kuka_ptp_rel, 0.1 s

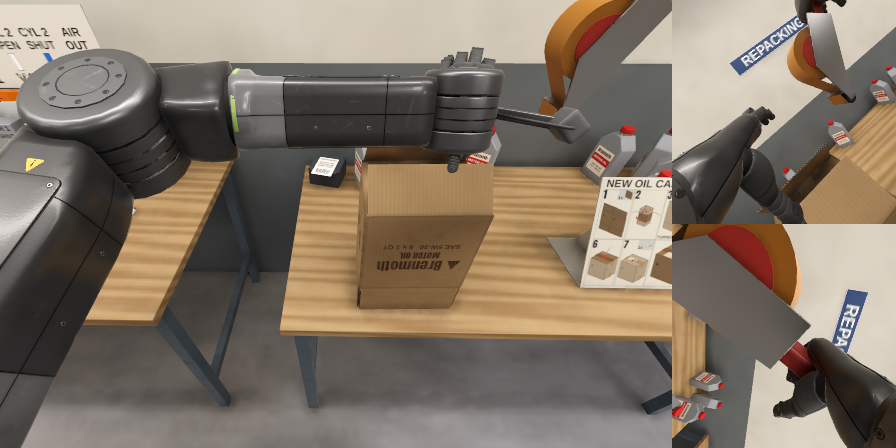R joints 118 50 -88 60 62 -61 -37, 643 -524 1411, 42 -74 -53, 88 47 4, 11, tips 3 14 126, 20 41 65, 5 40 65, -10 34 62, -20 33 60. L joints 107 -3 -92 84 35 -66 83, 541 -208 1259, 54 -21 -81, -75 31 -59, 96, tips 15 36 106, 21 -130 107, 4 -130 108, -12 -131 105, -31 -124 84. Torso joints 385. Base. Head 0 43. Camera 77 -6 1481, 72 0 -69, 0 -100 0

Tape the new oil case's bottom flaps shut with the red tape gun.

R: PTP_REL {A1 -0.12, A2 0.08, A3 0.01, A4 -0.09, A5 0.04, A6 0.17, A7 -0.10}
R: GRIP(0.0)
L: PTP_REL {A1 -0.08, A2 -0.20, A3 -0.04, A4 -0.24, A5 -0.07, A6 0.05, A7 0.01}
L: GRIP(95.7)
